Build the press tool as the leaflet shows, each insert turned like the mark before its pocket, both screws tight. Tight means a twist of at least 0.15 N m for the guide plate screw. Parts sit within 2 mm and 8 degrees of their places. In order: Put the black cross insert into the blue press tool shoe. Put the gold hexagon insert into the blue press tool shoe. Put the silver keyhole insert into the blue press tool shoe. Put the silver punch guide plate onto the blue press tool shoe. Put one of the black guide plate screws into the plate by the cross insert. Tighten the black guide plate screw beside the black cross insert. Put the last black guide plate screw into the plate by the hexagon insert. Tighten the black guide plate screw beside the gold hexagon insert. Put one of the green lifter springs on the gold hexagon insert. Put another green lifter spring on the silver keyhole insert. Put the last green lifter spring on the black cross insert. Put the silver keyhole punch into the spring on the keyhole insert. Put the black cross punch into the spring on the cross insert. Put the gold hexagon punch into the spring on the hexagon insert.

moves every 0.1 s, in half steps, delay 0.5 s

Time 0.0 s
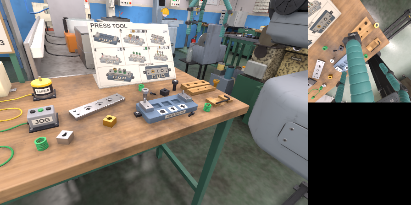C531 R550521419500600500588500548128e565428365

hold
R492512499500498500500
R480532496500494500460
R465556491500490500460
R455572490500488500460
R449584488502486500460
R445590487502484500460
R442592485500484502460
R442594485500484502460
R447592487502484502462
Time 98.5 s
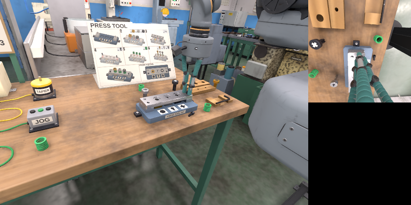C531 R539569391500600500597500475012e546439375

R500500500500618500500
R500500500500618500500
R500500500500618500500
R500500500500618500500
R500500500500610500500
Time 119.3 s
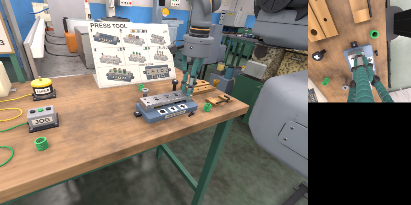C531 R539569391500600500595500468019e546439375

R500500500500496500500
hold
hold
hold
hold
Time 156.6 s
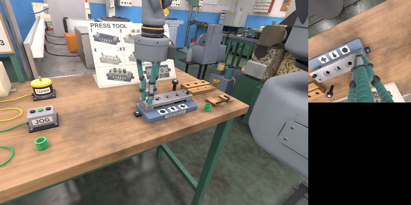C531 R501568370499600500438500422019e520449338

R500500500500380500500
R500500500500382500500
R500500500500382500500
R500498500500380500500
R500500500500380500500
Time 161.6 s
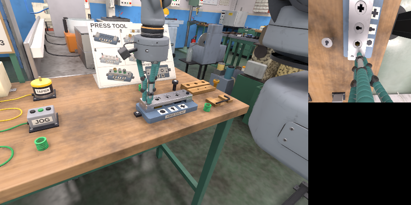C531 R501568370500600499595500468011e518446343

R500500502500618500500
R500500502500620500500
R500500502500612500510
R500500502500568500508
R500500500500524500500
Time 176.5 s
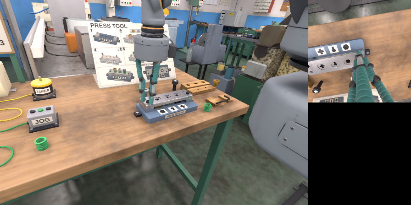C531 R501568370500600499454499411021e520448339

R421494449500456500500
R407506442500448500500
R400512436500444500500
R398512437500444500500
R398512435500444502500
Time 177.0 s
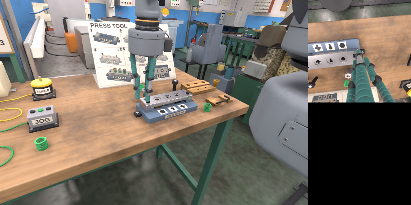C531 R493563365500600500468499405034e517446333

R400512436500444502500
R398514437500444502500
R398514437500444502500
R404516440498446502500
R409518444498450502500
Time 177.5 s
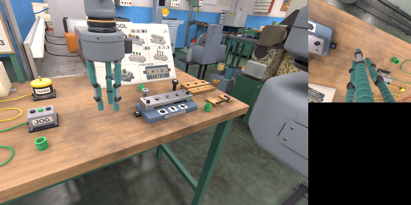C531 R466566348501600500519500402035e501451323

R426516456500460504500
R447514470500472504500
R473508484498486502500
R492502497498496502500
hold
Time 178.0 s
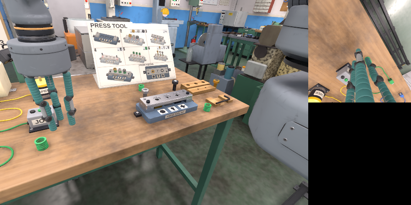C531 R440570331501600500565499424035e485463315

hold
R502512498
R502524498
R502528498
R500526500
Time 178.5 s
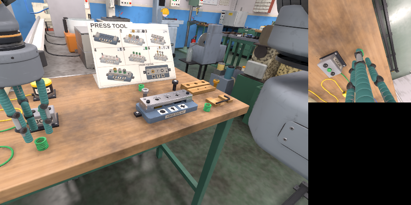C531 R433571327500600500575500433035e482468313

R500518502500500502500
R500510502
R500502500
hold
hold
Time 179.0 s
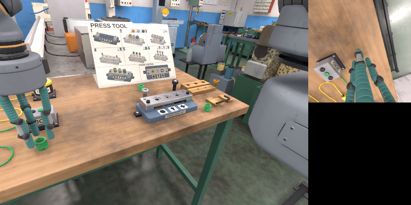C531 R433577326500600500575500433035e481471313

R500500500500500500483
hold
hold
hold
hold
hold
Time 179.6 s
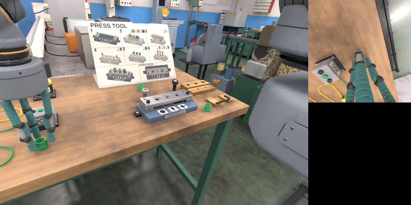C531 R433578326499600500575500433035e481472313

R500500500500500500492
hold
hold
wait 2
R515480511e512484499
R532458521
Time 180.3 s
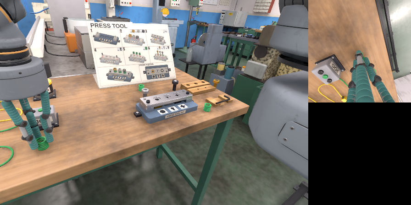C531 R433578326499600500575500433024e481472313

R551440532
R564434543
R575444552
R585460557500498496500
R594480562
R600492568
R603500571
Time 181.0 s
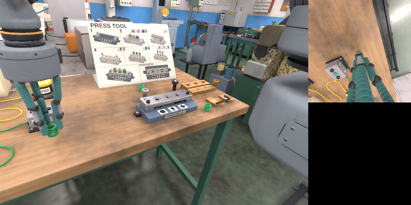C531 R441568332498600500575502433024e486463314

R603500571
R602500569
R602500569
R600498568
R598496568
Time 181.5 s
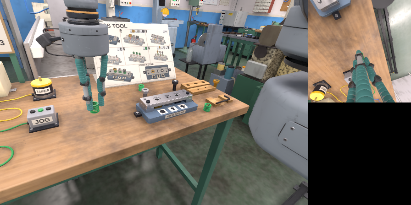C531 R468561350499600500575501434024e504446325

R590498560500498498500
R575502550
R553508535
R532512521
R515508509
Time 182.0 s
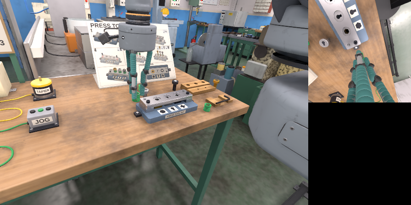C531 R493561367499600500575501434024e515442336

R504504504
hold
R498500500
hold
hold
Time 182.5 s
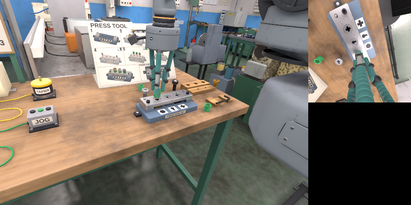C531 R509562378499600499576500435024e525441346

hold
R500504498
R498510498
R498512500
R500512500
R500510500
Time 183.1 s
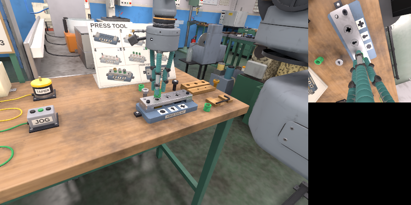C531 R509563378500600500576500435024e525442347

hold
hold
hold
R500500500502500500510
R500500500502500500509
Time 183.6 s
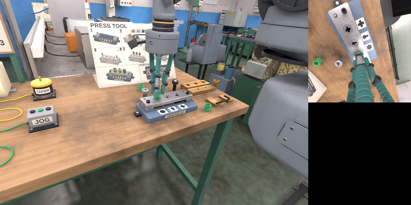C531 R508566378500600499576500435024e524443348

R500500500500500500500
hold
hold
hold
R498486502
R497472508
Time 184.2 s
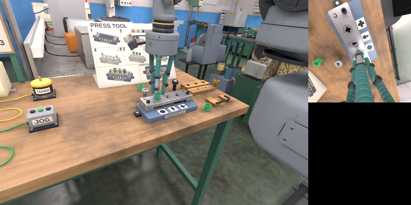C531 R508566378500600500576500435031e524443348

R490472527
R482482548
R472502571e488532541
R465518587e483548558
R460528598e480560570
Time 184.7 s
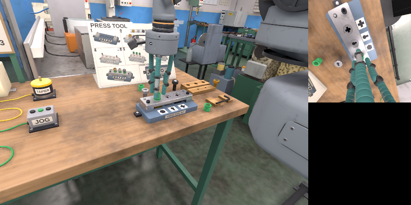C531 R508565378500600500576500435034e524443347

R461530600500498502500
R462532596
R465530587
R470526571
R478520552
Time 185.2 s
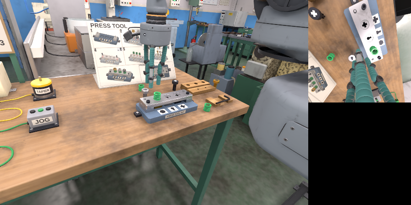C531 R501563395501600500576499435034e521451359

R488512527
hold
hold
hold
R500512502
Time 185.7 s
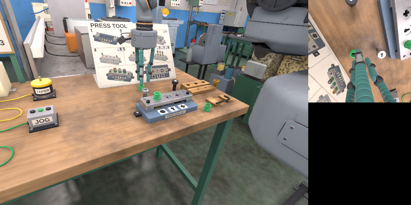C531 R492571418501600499576499435034e518468375

R502524502
R502528500
R502526500502498500500
R500518500
R500510500500500500500
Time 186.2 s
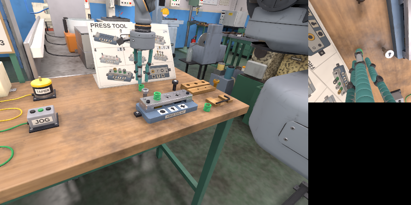C531 R491572420500600500576500435034e518470376

hold
hold
R500500500500500500485
hold
hold
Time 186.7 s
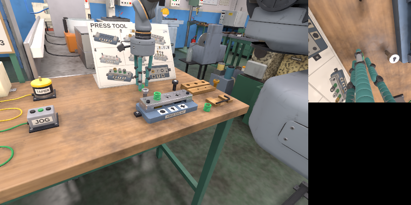C531 R492578420500600500577500436034e517473377

hold
hold
hold
R500500500500500500492
hold
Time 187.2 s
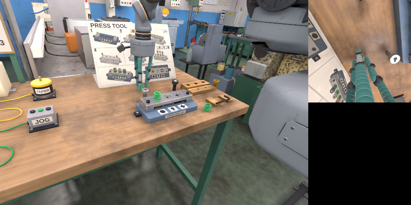C531 R492578420500600500577500436029e517473377

hold
hold
hold
R511478483
R525456464
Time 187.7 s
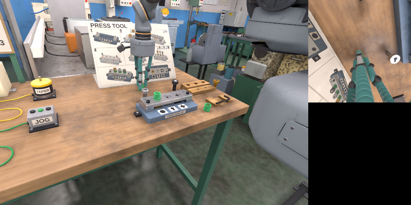C531 R492578420500600500577500436024e517473377

R539442442
R552444427
R561456414
R566470406498502496500
R568480404
R563486412e529456439
R548494434
